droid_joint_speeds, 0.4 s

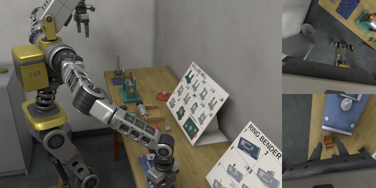R joints 84 104 -116 63 -73 62 -143, 164 -712 35, 0 0 -100, 99 12 0, 46. L joints 126 74 -95 112 -69 113 -138, 339 342 342, 0 0 -100, 0 -100 0, 110. Torso joints 441. Base. Camera -307 -1277 815, 49 74 -46, 83 -55 1

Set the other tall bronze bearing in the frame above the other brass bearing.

[0.00, -0.01, -0.01, -0.01, 0.01, 0.00, -0.01, 0.82, 0.00, 0.00, 0.00, 0.00, 0.00, 0.00, 0.00, 0.00, 0.000, 0.000, 0.000, 0.000]
